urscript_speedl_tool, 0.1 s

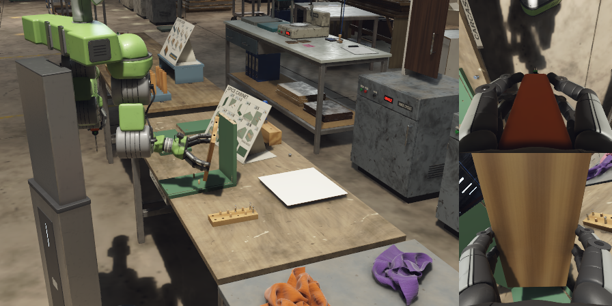R -83 805 1928, 98 19 -2, -11 50 -86, 124, tips 18 -71 147, 18 69 147, -18 69 147, -18 -70 146. L -615 798 2226, 0 100 0, -97 0 -24, 35, tips 20 25 145, 18 -26 146, -18 -25 146, -18 26 146. Base. Camera 988, 0 39 92, 100 0 0

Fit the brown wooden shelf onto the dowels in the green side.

speedl(in_tool([-0.058, -0.065, -0.055, 0.39, 0.08, -0.56]), a=5) # right
rq_move(35) # right
set_thumb([0.000, 0.000, 0.000]) # right
set_index([0.000, 0.000, 0.000]) # right
set_middle([0.000, 0.000, 0.000]) # right
set_ring([0.000, 0.000, 0.000]) # right
speedl(in_tool([0.000, 0.000, 0.000, 0.00, 0.00, 0.00]), a=5) # left
rq_move(214) # left
set_thumb([0.000, 0.000, 0.000]) # left
set_index([0.000, 0.000, 0.000]) # left
set_middle([0.000, 0.000, 0.000]) # left
set_ring([0.000, 0.000, 0.000]) # left
set_base([0.000, 0.000, 0.00])
